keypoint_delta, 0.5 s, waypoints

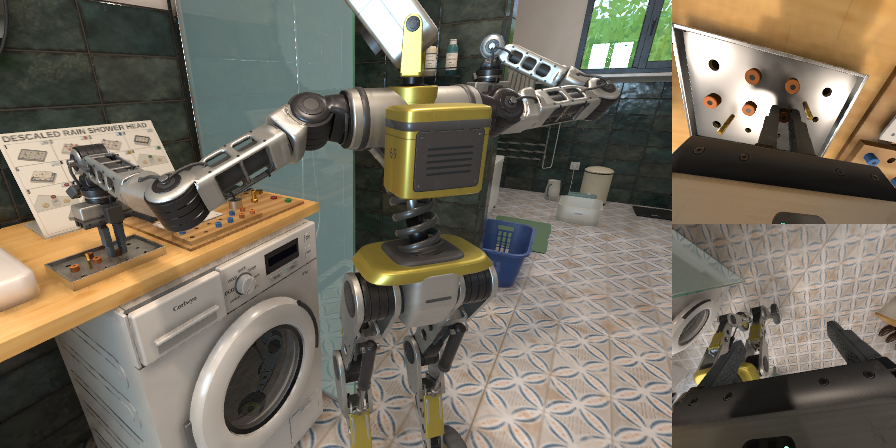R 429 127 1073, 0 100 0, 97 0 25, 110. L -514 346 735, 0 100 0, 56 0 83, 14. Base. Camera 1257, -1 37 93, 100 2 0

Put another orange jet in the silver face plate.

R500500500 L500493500507500510493500489 B500500500
